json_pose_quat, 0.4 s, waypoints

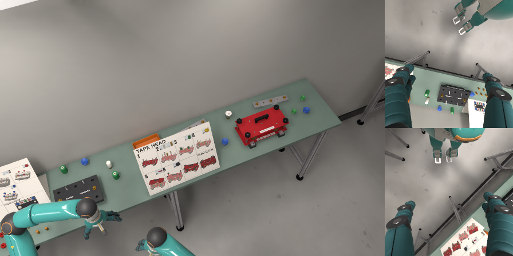R 347 -89 1197, -4 14 -99, 3 99 14, 126, tips 0 -75 146, 12 74 147, -12 74 147. L 371 160 1208, 1 1 -100, -81 59 0, 126, tips 0 75 145, 12 -74 147, -12 -74 147. Base. Camera 87 -398 2639, 51 22 -83, 34 -94 -4
{"right": {"position": [0.347, -0.089, 1.197], "rotation": [0.022, -0.015, -0.997, -0.071], "gripper": 0.126, "thumb": [0.000, -0.075, 0.146], "index": [0.012, 0.074, 0.147], "middle": [-0.012, 0.074, 0.147]}, "left": {"position": [0.371, 0.160, 1.208], "rotation": [0.008, -0.454, 0.891, 0.002], "gripper": 0.126, "thumb": [0.000, 0.075, 0.145], "index": [0.012, -0.074, 0.147], "middle": [-0.012, -0.074, 0.147]}, "base": [0.000, 0.000, 0.000]}

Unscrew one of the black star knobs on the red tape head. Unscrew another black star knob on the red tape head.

{"right": {"position": [0.368, -0.123, 1.190], "rotation": [0.000, -0.053, -0.999, -0.004]}}
